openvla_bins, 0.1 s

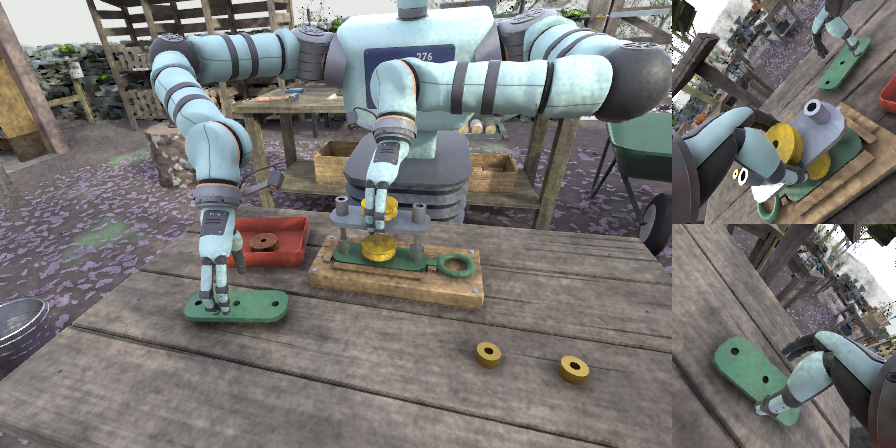R -152 91 499, 7 86 50, -8 51 -86, 72, tips 13 -3 104, 18 81 105, 4 82 106. L 67 -12 536, 5 86 51, 27 -50 82, 54, tips 13 -6 105, 18 -72 106, 3 -73 106. Base. Camera 377, -7 -86 -50

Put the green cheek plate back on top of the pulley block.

128 128 128 128 128 128 228 128 128 128 128 128 128 128 128 128 128 128 128 128 128 128 124 128 128 128 128 128 128 128 128 128 128 128 128
